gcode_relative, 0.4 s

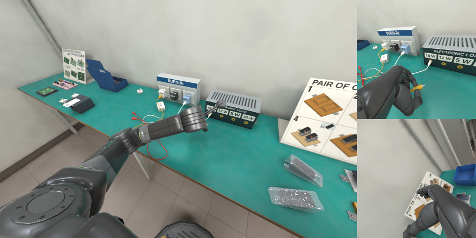R 539 -290 431, 86 45 -24, 41 -89 -19, 96, tips 15 -12 123, 21 106 124, 4 106 125, -13 107 122, -28 104 102. L 521 141 84, 30 -31 -90, -72 -69 0, 1, tips 18 -35 106, 19 -56 108, 7 -45 62, -10 -43 56, -22 -42 51. Base. Head 28 37. Camera 129 41 506, 63 38 -68, 47 -88 -6

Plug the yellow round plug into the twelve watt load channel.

T1 G91 G1 X-0.2 Y-0.3 Z0.0
T2 G91 G1 X27.4 Y-20.0 Z-0.3 A0.0 B0.0 C16.4 S0.0
T2 M100 (thumb) 0.2 3.1 2.1
T2 M100 (index) 0.1 -2.1 1.1
